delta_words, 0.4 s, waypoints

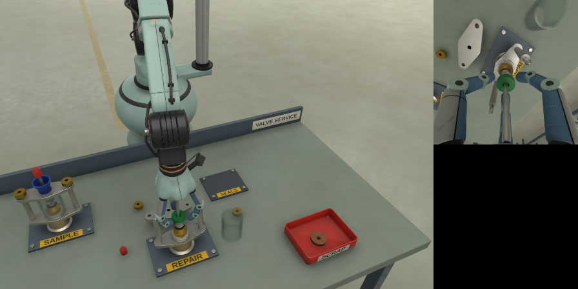R -95 626 532, 0 100 -1, 38 -1 -92, 43, tips 0 -30 146, 25 15 146, -25 14 146. Base. Camera 1566, 0 61 79, 100 0 0

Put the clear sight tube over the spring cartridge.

R up 17 open 2t500499500i501501500m499501500
